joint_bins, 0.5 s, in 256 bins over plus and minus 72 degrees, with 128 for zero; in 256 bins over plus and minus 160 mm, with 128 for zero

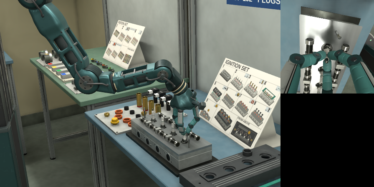R joints 17 20 82 10 -64 165, 545 -126 113, 0 0 -100, -100 6 0, 6, tips 0 -12 151, 8 5 152, -10 6 152. Torso joints 845. Base. Camera 180 -1392 715, 16 93 -33, 98 -18 -6

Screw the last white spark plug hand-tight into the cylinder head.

138 139 110 175 99 40 17 128 123 130 134 132 131 122 132 131 128 128 128 128
